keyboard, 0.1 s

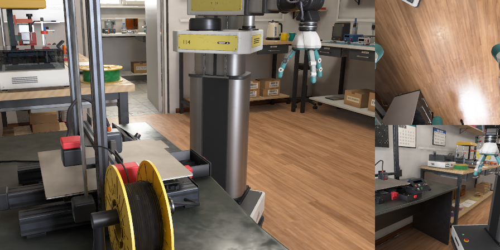R 399 199 1377, 0 100 0, 91 0 -42, 142, tips 0 -82 147, 71 41 147, -71 41 147. Camera 442, 0 26 96, 100 0 0

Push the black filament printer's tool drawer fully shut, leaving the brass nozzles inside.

> a14 s14 e5
